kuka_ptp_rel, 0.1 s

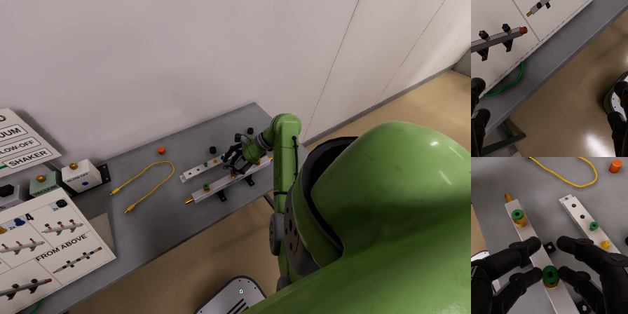R joints 41 -31 79 62 102 -142 64, 447 -288 154, 38 58 -72, 84 -54 0, 15, tips 18 -16 147, 18 15 147, -18 16 147, -18 -15 146. L joints 67 -29 67 72 100 -147 46, 347 431 109, 50 -35 -79, -73 -66 -18, 126, tips 18 74 147, 18 -74 147, -18 -74 147, -18 74 147. Torso joints 790. Base. Head -37 52. Camera 92 -45 750, 49 -37 -79, -60 -80 0

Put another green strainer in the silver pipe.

R: PTP_REL {A1 0.10, A2 0.19, A3 -0.57, A4 0.03, A5 -0.34, A6 0.35, A7 -0.60}
